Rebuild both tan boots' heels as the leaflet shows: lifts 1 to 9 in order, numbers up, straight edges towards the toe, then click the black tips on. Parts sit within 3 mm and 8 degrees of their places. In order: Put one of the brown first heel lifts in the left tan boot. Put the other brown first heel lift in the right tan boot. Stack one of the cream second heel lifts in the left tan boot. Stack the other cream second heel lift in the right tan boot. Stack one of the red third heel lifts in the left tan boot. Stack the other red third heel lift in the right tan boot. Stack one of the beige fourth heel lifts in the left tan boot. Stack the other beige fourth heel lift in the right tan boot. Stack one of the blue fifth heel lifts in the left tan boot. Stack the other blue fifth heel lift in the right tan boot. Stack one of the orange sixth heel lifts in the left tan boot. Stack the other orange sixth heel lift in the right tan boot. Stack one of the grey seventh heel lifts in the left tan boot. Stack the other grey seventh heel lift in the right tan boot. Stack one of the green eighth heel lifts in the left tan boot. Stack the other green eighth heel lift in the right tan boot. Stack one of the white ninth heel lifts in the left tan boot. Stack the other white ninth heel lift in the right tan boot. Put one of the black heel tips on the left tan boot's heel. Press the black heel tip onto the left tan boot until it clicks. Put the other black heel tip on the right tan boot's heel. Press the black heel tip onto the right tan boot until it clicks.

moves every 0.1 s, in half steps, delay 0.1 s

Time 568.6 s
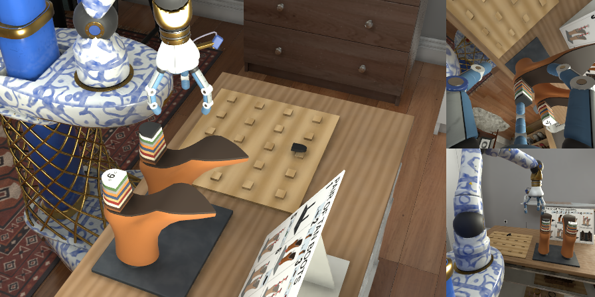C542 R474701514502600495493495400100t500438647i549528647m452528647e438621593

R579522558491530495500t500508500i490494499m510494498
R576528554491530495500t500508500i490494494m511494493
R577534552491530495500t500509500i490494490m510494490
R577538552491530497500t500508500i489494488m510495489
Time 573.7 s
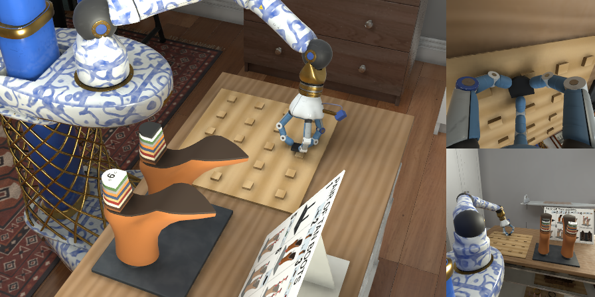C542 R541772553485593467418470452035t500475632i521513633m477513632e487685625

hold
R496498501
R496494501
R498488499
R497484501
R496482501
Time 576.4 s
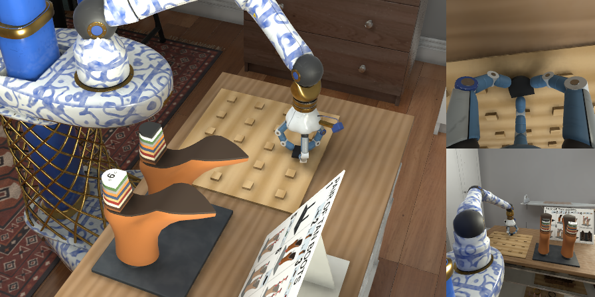C542 R542772548500600498415499448038t500474633i522513633m476514632e488674608

Ri504502500m498501500
Rm499501500
hold
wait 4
R497502501503500499500
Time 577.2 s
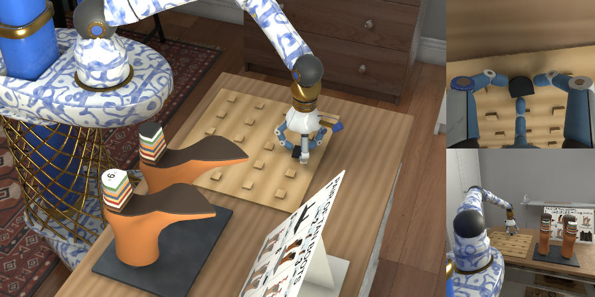C542 R542772548500600498415499448046t500469633i527516633m473515632e488674608

R497504501
R496508501503500499500
R496508501
hold
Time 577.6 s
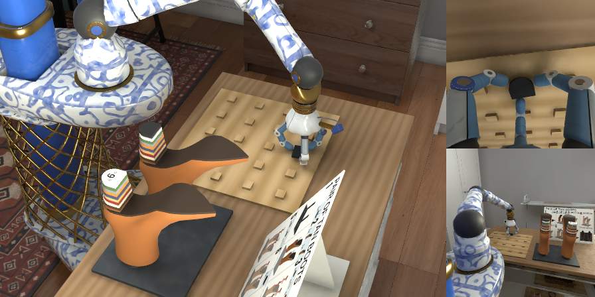C542 R542773548500600500415500448046t500469633i527516633m473515632e488674606

hold
R497500501500500500500
hold
hold
Rt500504500i495497500m504498500
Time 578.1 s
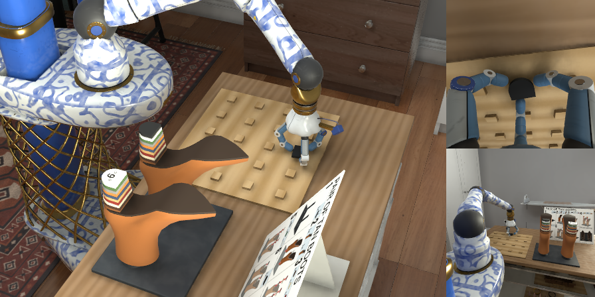C542 R542774548500600500415500448046t500469633i527516633m473515632e488674606

Rt500509500
Rt500506500m504498500
Rt500499500m502499500
Rt500500499i497498498m503498498
Rt500503498i494496497m506496497
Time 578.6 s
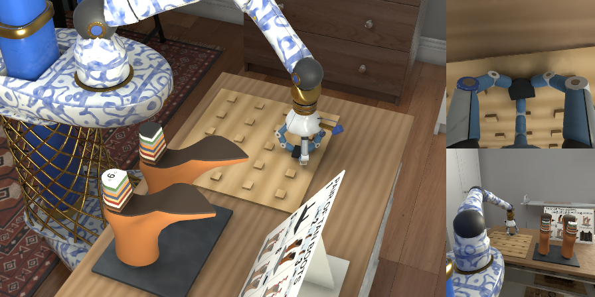C542 R542774548500600500415500448038t500473633i523513633m476514633e488674606

Rt500506497i492496496m507496496
hold
Ri494497497
hold
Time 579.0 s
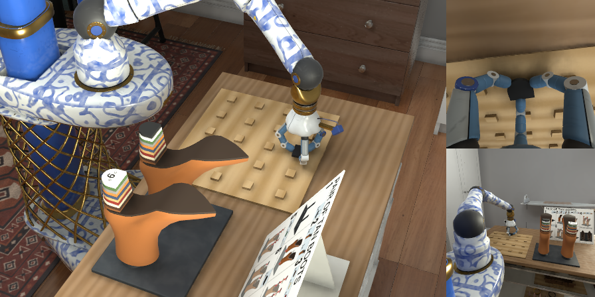C542 R542774548500600500415500448036t500474632i522512632m477513632e488674606

Rm506496497
hold
R496496501
R496494501
R497488501
R497484501
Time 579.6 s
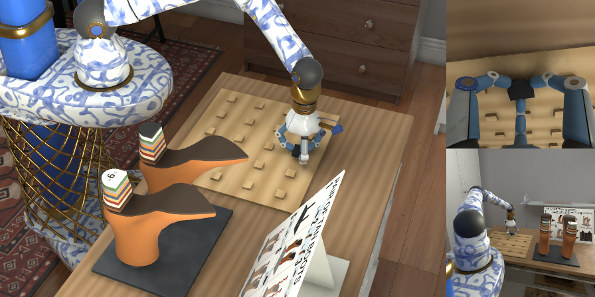C542 R542773548500600500415500448035t500475632i522512632m477513632e488673606

R497482501
R496482501
R496486499
hold
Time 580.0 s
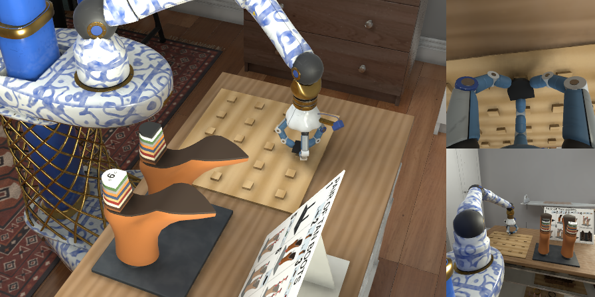C542 R542770548500600500415500448035t500475632i522512632m477513632e487672607

R497498501
hold
hold
R497478501500494500500
R496452501500488500500
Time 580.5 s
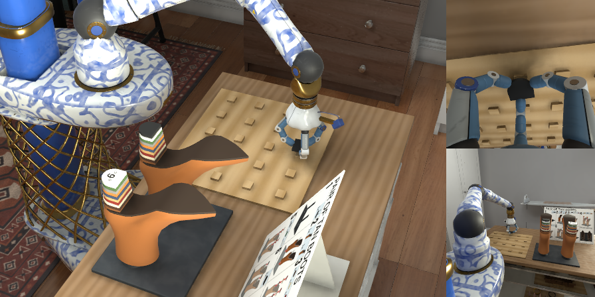C542 R542769548500600500415500448035t500475632i522512632m477513632e487671607

R492418497500476500500t500504498m506495497
R489396496500464500500e493478478
R484380490500450500500e487470476
R477374486500440500500e483464469
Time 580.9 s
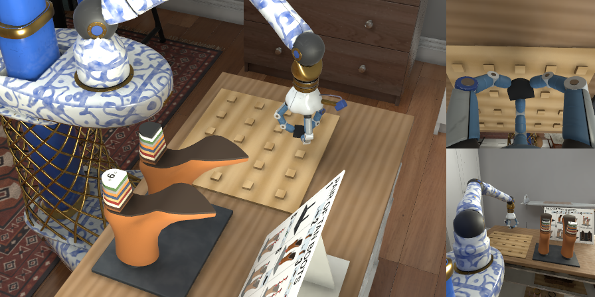C542 R541750548500600500428500431036t500474632i522512632m477513632e482659607

R469374479500430500500
R462374474500422500500
R452380466498416499500
R441386458498416499500
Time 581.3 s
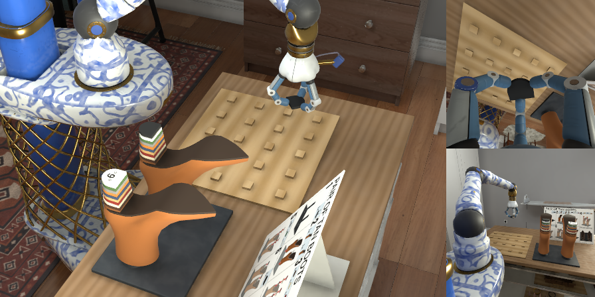C542 R535723543501600500474501404036t500474632i522512632m477513632e471643602

R431398450499416502500
R421408442499416502500e480484442
R412424435499418502500e482490443
R406438431499418502500e483492441
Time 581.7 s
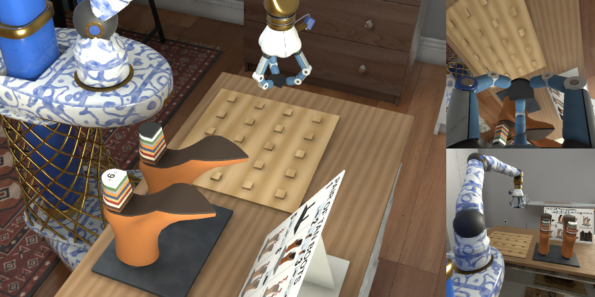C542 R522704533500600501528501404036t500474632i522512632m477513632e462634596

R401452425500416500500e483496439
R397466424500416500500
R394480421497416501500
R392492420497416501500
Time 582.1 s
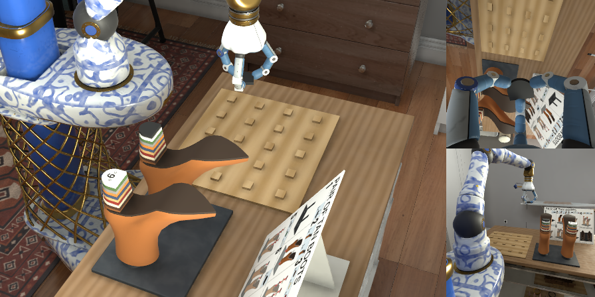C542 R499693515500600501583501444036t500474632i522512632m477513632e448626584

R392502420497416501500
R394510421497418501500
R396520421497424501500
R396526421497432501500
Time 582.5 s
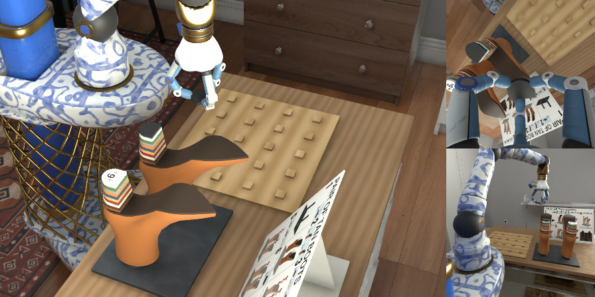C542 R480693500500600501600500495036t500474632i522512632m477513632e442625577

R396532421499446502500e514534431
R396538423499458502500e515540427
R401544425497470501500
R406548429497482501500
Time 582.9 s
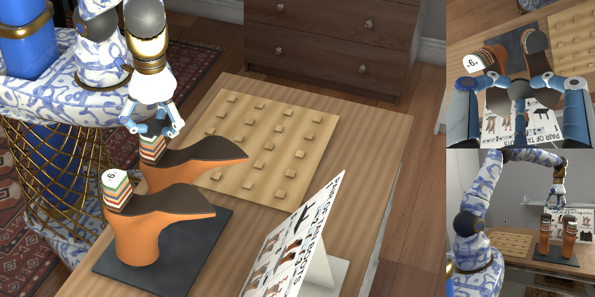C542 R455700481499600501592501538036t500474632i522512632m477513632e438630562

R423544441497492501500
R441540456
R461528473
R476518485
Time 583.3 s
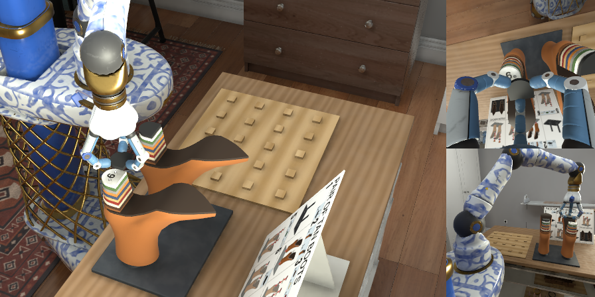C542 R441708470499600500590501544036t500474632i522512632m477513632e436634553

R488510492
R491508497
hold
R497502501
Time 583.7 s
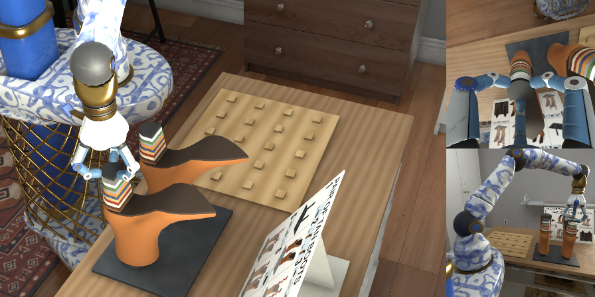C542 R438711468498600500590501544036t500474632i522512632m477513632e435635551

hold
hold
R497504503500498500500
R497506503i495496498
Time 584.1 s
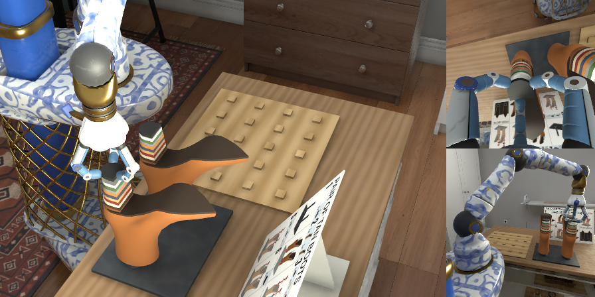C542 R438711468498600500590502544036t500474632i522512632m477513632e435635551

R497508501498498499500
R497510501
R497510501
R497508501
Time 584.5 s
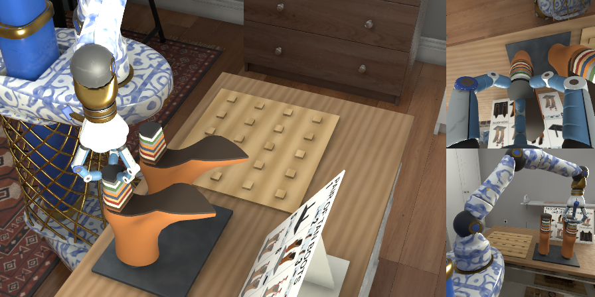C542 R438713468499600499589502545036t500474632i522512632m477513632e435635551

R497506501
hold
hold
R497500501t500502499i497498499m503497499
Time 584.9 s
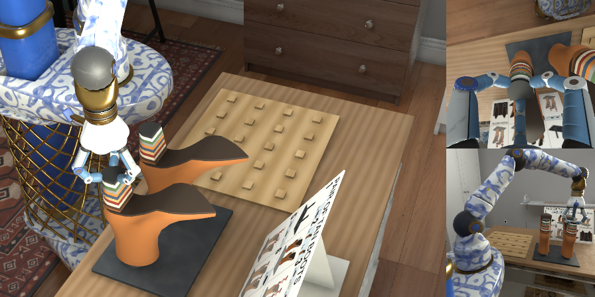C542 R438714468499600499589502545035t500474632i522512632m477513632e435635551

Rt500501500i500500501m501500500
Rt500499500i501501500m499501500
Rt500498500i501501500m499501500
Ri502501499m498501499
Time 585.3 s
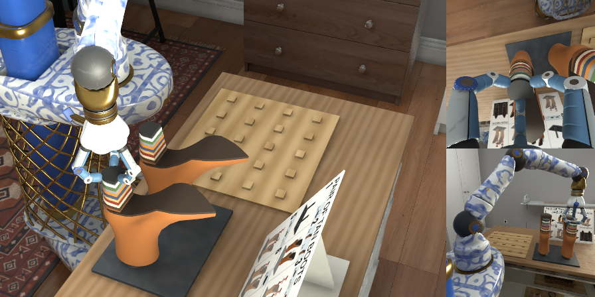C542 R438713468499600499589502545038t500473633i523513633m476514633e435635551

R496498501t500497500i502501500m498501500
R495488502i503501500m497501500
R497476503t500498500i503502500m499501500
R497470501501500498500
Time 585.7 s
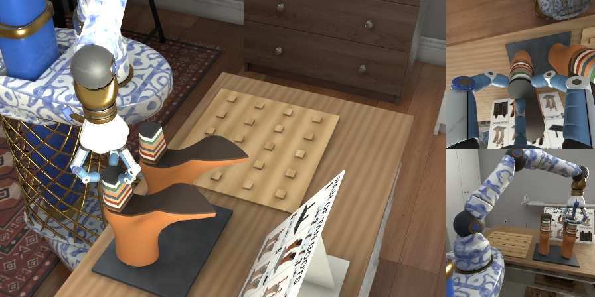C542 R438712468499600499589502545044t500470632i525514633m473515632e435635552

R497470501t500499500
R496484501501500498500
hold
R497502501
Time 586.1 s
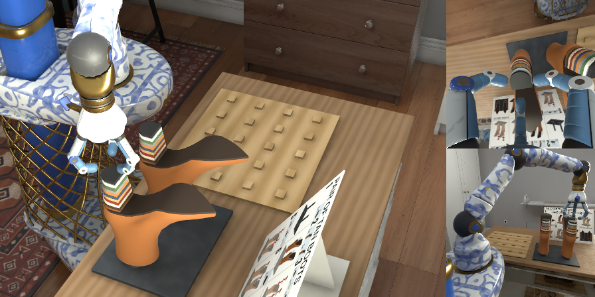C542 R438706468500600499589501545046t500469632i527515633m473515632e434634552

hold
Ri500501500m499501500
Rt500494506i505504506m494503506
Rt500480513i519511513m481511514
Rt500461514i529517514m471517514
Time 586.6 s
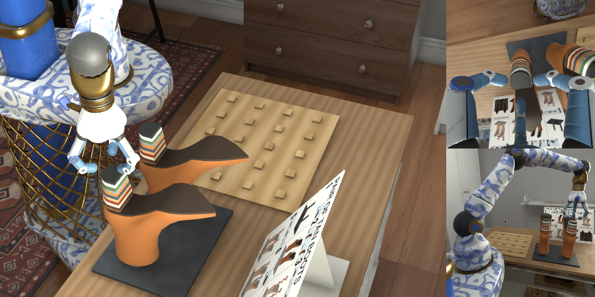C542 R438706468500600500589500545050t500467634i528516634m472516634e434634552

Rt500460508i533519508m468519508
Rt500471500i525514501m475515501
Ri515508498m485509498
hold
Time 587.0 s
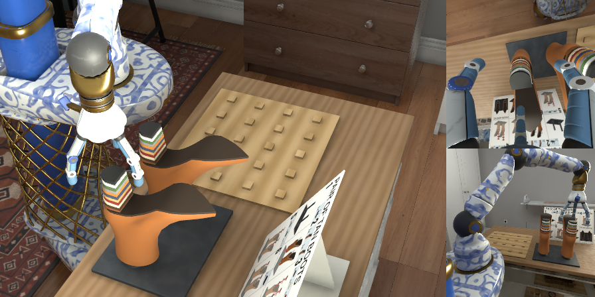C542 R438706468500600500589500545135t500423648i564537648m436537648e434634552

hold
Rt500501500i499500500m500499500
R498500499t500508500i495498500m505497500
R501500498t500507500
R501502498t500505500i496498500m504498500
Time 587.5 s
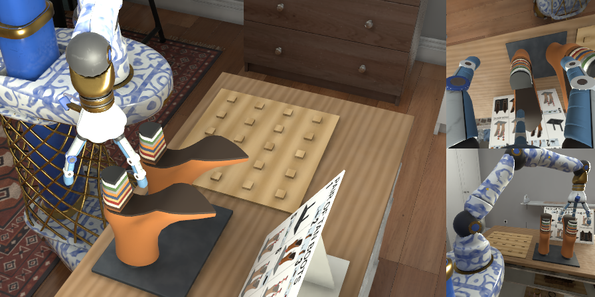C542 R438706468500600500589500545142t500421647i568540647m431540647e434634552

Rt500502500i496498500m504498500
Rt500502500i496497500m504497500
Rt500502500i497498500m504498500
Rt500503500i497498500m504498500
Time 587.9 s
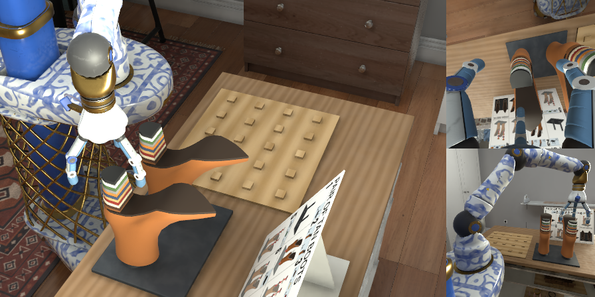C542 R439706467500600500589500545127t500428647i561536647m439535647e434635551

Rt500503500i497498500m504498500
Rt500503500i497498500m504498500
Rt500503500i497498500m504498500
Rt500503500i496498500m504498500
Rt500503500i496498500m504497500
Rt500503500i496498500m504497500
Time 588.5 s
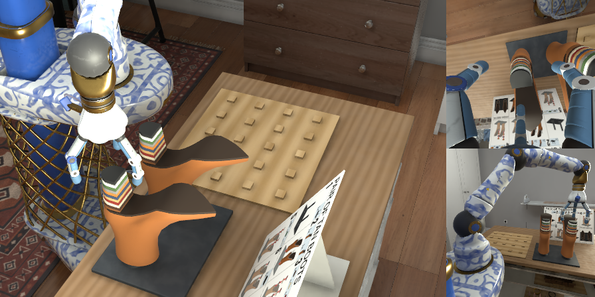C542 R439706467500600500589500545113t500434647i555532647m446532647e434635551

Rt500504500i496498500m504497500
Rt500504500i496498500m504498500
Rt500504500i496498500m504498500
Rt500504500i496498500m504498500
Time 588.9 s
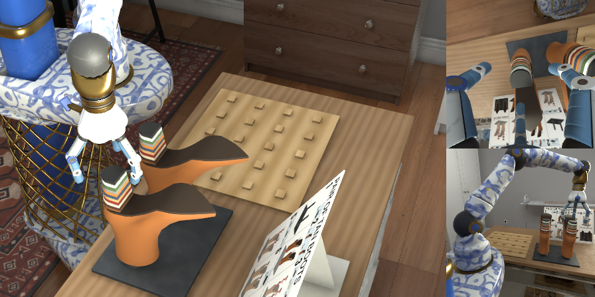C542 R439706467500600500589500545103t500439647i551530647m450529647e434635551

Rt500504500i496497500m504498500
Rt500504500i496497500m504498500
Rt500504500i496497500m504497500
Rt500504500i496498500m504497500
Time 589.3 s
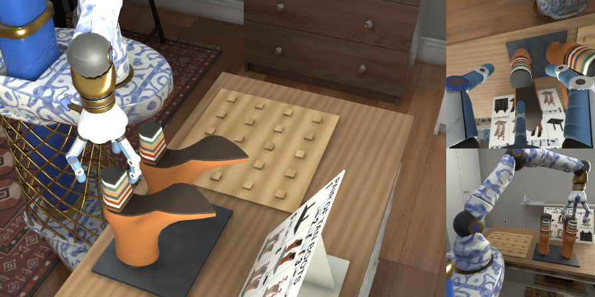C542 R439706467500600500589500545093t500443647i547527647m454526647e434635551

Rt500503500i496498500m504498500
Rt500503500i496498500m505498500
Rt500504500i496498500m505498500
Rt500505500i496497500m504497500
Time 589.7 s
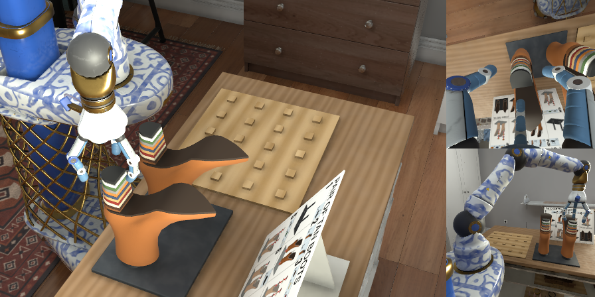C542 R439706467500600500589500545083t500447647i542525647m459524647e434635551

Rt500505500i496497500m504497500
Rt500505500i496497500m504497500
Rt500505500i495498500m504498500
Rt500505500i495498500m504498500
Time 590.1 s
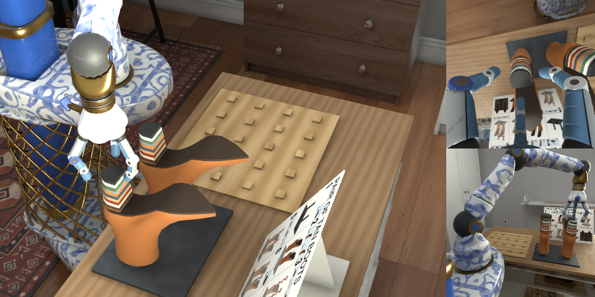C542 R439706467500600500589500545072t500454647i538521647m464520647e434635551

Rt500505500i495498500m505498500
Rt500505500i495497500m504498500
Rt500505500i495497500m504497500
Rt500505500i495497500m504497500
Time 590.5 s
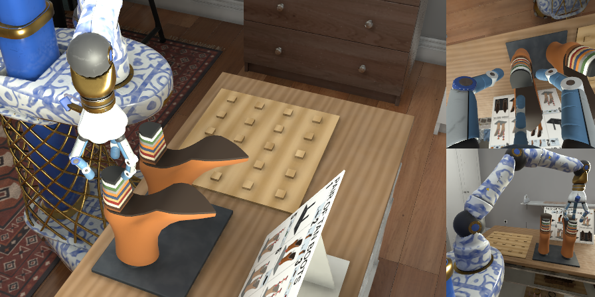C542 R439706467500600500589500545058t500461647i531518647m469518647e434635551

Rt500505500i495497500m504497500
Rt500505500i495497500m505498500
Rt500505500i495497500m505498500
Rt500505500i495497500m505498500
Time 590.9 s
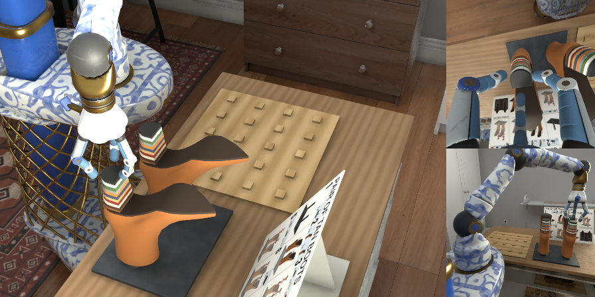C542 R439706467500600500589500545047t500466647i526515647m474515647e434635551

Rt500505500i495497500m504497500
Rt500505500i495497500m504497500
Rt500505500i495497500m504497500
Rt500505500i495497500m505497500
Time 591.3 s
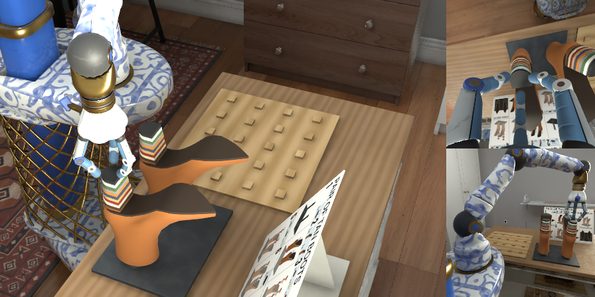C542 R439706467500600500589500545034t500473647i520512647m479512647e434635551

Rt500505500i495497500m505498500
Rt500505500i495497500m505498500
Rt500505500i495497500m505497500
Rt500505500i495497500m505497500
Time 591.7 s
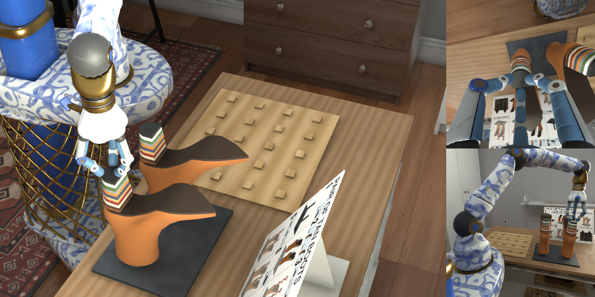C542 R439706467500600500589500545021t500479647i514509647m485509647e434635551

Rt500505500i495497500m505497500
Rt500505500i495497500m505497500
Rt500505500i495497499m505497499
Rt500505500i494497499m505497499
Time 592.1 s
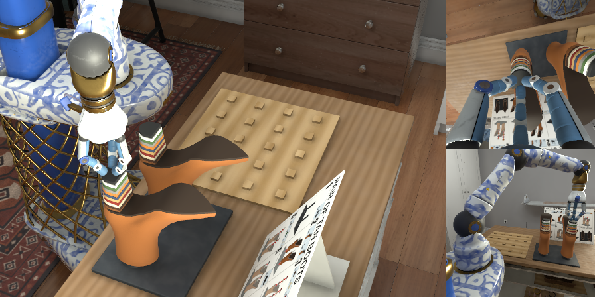C542 R439706467500600500589500545008t500485647i509505647m490506647e434635551

Rt500505500i496497500m505497500
Rt500505500i497498500
Rt500505500
R497506501t500506500
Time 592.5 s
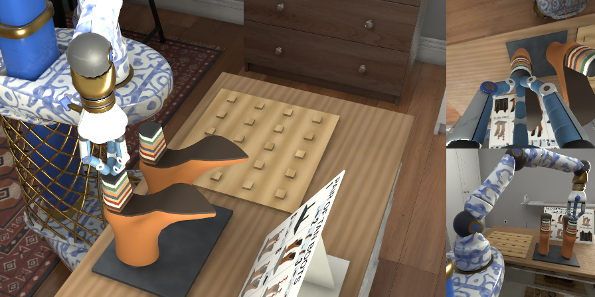C542 R439706467500600500589500545000t500491647i507503648m493504648e434635551

R497510501t500504498i493496496m508496496
R497512501t500504497
R497514501m507496496
R496518501t500505497m507496496
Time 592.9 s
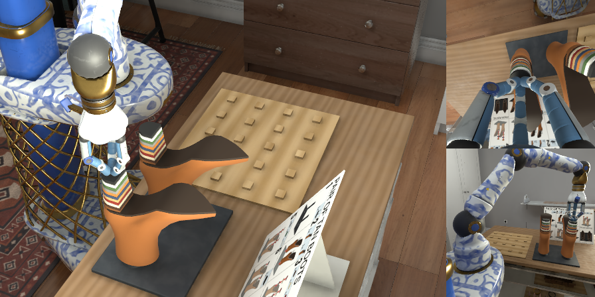C542 R439707467500600499589500545000t500492647i506503648m494503648e434635551

R496522501t500505498
Ri493497497
Rt500508497i490495495m510495495
Rt500513494i483491490m517491490
Rt500517490i478488485m522488485
hold
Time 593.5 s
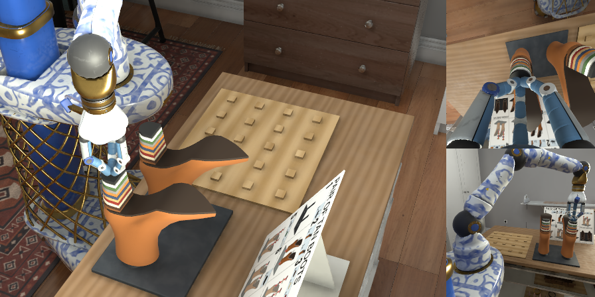C542 R439707467500600499589500545000t500493647i505502647m494503647e434634551

R496526501
R496530501i479489485
hold
hold
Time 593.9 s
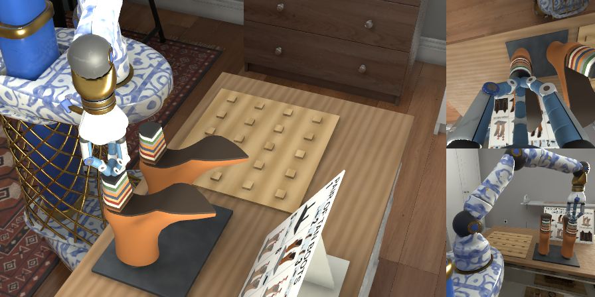C542 R439708467500600499589500545000t500493647i505502647m495503647e434634551

hold
R496518501t500512493i483491488m518491488
R496508501t500498497i498499495m503499495
R496500501t500482500i515509500m485509500
R496494501t500477500i521513500m479513500
R494492504
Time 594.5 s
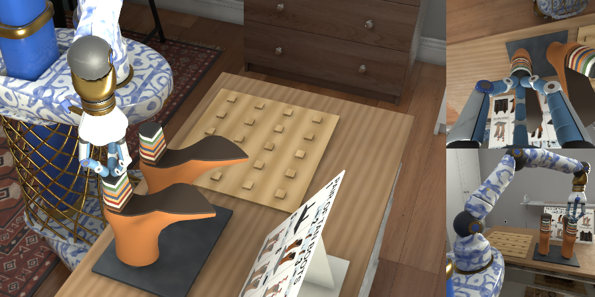C542 R439707467500600500589500545023t500478646i516509646m484509646e434635551

R492498506
hold
hold
hold
hold
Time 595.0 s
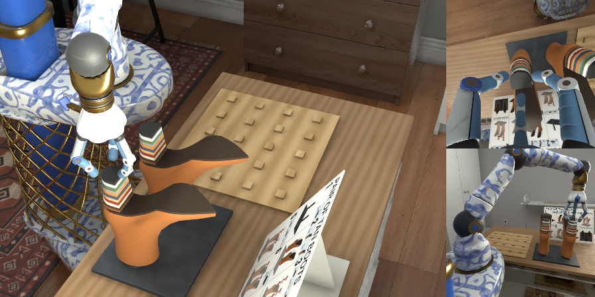C542 R438707468500600500589500545046t500469646i527515646m474516646e433634552

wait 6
R497508501e525524483
R497516501e527524484
R497518501
R497516501
R497510501
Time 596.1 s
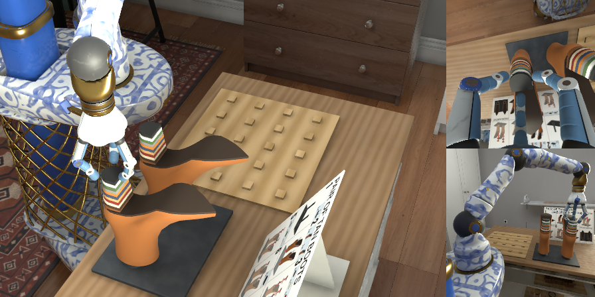C542 R438709468500600500589500545046t500469646i527515646m474516646e435635551

hold
hold
R497504503t500502500i498499500m502499500
Rt500504500i497498500m504498500
